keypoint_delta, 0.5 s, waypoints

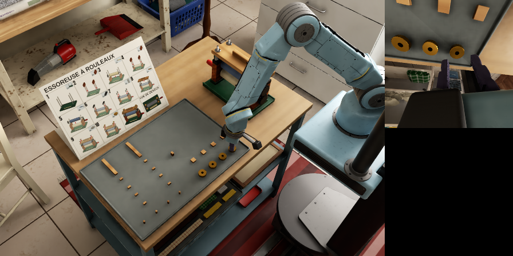R 148 1117 805, 0 100 0, 41 0 91, 38. Base. Camera 1168, 0 78 62, 100 0 0

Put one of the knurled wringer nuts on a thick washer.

R498532505 B500500500
